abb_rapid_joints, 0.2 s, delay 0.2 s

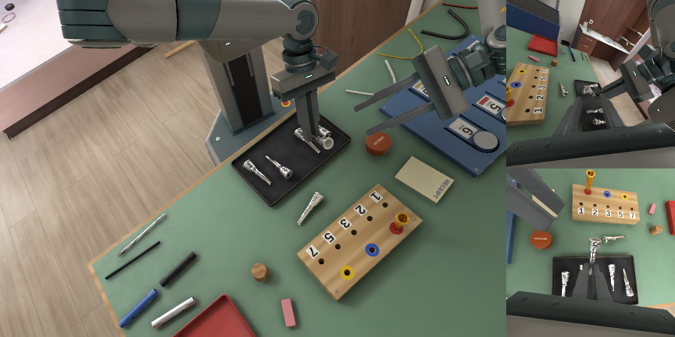R joints 130 15 -115 115 -82 70 -90, 564 -40 98, 36 -10 -93, 3 -99 12, 10. L joints 100 35 -94 75 -23 73 -39, 640 47 173, -30 -84 -46, -84 0 54, 44. Torso joints 545. Camera 944 -270 735, -50 9 -86, 45 88 -17
T_ROB_R: MoveAbsJ [129.5,15.1,-115.4,115.1,-81.6,70.3,-89.6], vmax, fine, tool0;
T_ROB_R: g_MoveTo 10.2;
T_ROB_L: MoveAbsJ [99.9,34.7,-94.3,75.5,-22.5,72.9,-39.3], vmax, fine, tool0;
T_ROB_L: g_MoveTo 44.1;
Set_torso [544.7];

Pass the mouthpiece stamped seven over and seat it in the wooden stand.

T_ROB_R: MoveAbsJ [132.6,8.7,-117.8,114.3,-90.4,71.0,-75.3], vmax, fine, tool0;
T_ROB_R: g_MoveTo 0.0;
T_ROB_L: MoveAbsJ [98.5,37.3,-95.9,85.0,-20.6,57.2,-29.3], vmax, fine, tool0;
